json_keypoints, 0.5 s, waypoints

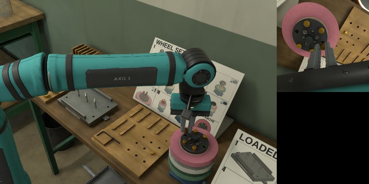R 385 -484 1029, 0 0 -100, -37 93 0, 11. Base. Camera -211 -608 1644, 70 34 -62, 44 -90 0
{"arm": {"points": [385.8, -484.0, 1148.5, 391.2, -498.4, 1028.5, 379.6, -469.2, 1028.6]}, "base": [0.0, 0.0, 0.000]}

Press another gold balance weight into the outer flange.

{"arm": {"points": [386.8, -485.2, 1139.2, 390.1, -494.5, 1019.2, 382.7, -475.9, 1019.3]}, "base": [0.1, 0.2, 0.000]}
